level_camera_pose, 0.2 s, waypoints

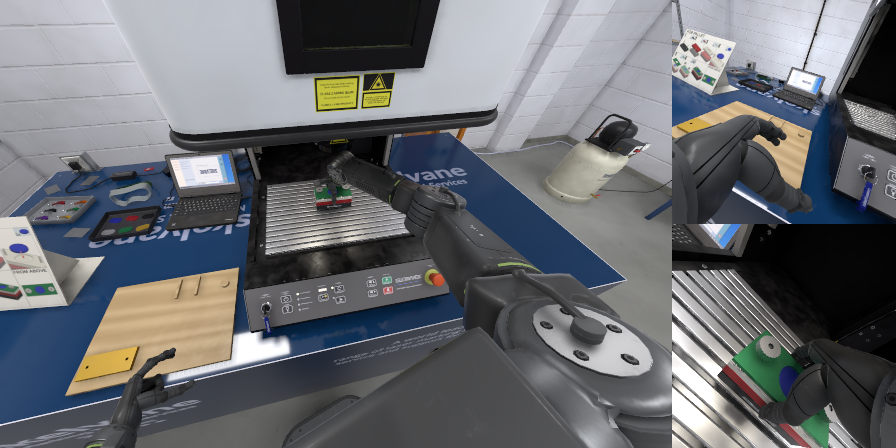R -12 538 634, 3 100 -4, -26 4 96, 51, tips 16 8 105, 17 72 105, 3 72 105, -11 71 102, -24 75 92. L -333 559 95, 51 58 63, 78 0 -63, 74, tips 12 4 104, 20 -83 105, 5 -83 105, -8 -34 55, -18 -32 50. Base. Head -26 47. Camera 722, 0 74 68, 100 0 0
R497634408503600496474504596051t500500500i500500500m500500500r500500500l500500500 L417640274551558563578500437074t500500500i500500500m500500500r500500500l500500500 B500500500 E500500

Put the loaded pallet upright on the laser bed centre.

R497637410503600498474503597037t501545484i500473495m501485497r500495500l500499500 L417640273551558564578500437074
